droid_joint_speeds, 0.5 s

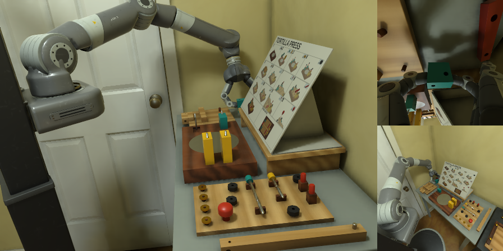R joints -21 72 -39 58 -6 78 11, 740 -77 69, -13 -39 -91, 80 -58 13, 44, tips 0 -36 159, 30 104 173, 0 31 159, -30 101 174. Torso joints 860. Base. Camera -100 -926 461, 51 78 -36, 81 -58 -11

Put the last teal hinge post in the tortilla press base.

[-0.41, -0.43, -0.12, 0.69, 0.19, 0.02, 0.50, 0.81, 0.000, 0.000, 0.000, 0.000, 0.000, 0.000, 0.000, 0.000, 0.000, 0.000, -0.003, 0.001, 0.002, 0.000, 0.000, 0.000]
